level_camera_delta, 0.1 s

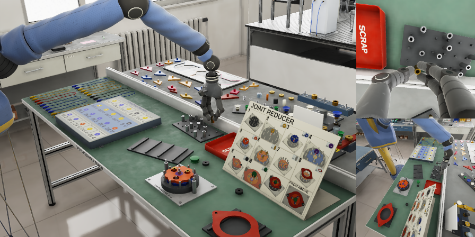R 121 820 1814, 1 100 0, -63 0 77, 4, tips 0 -14 176, 15 13 178, -15 14 178. Base. Camera 905, -2 41 91, 100 6 0

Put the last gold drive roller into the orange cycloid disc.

R492465478500490500497t500501500i500498500m500499500
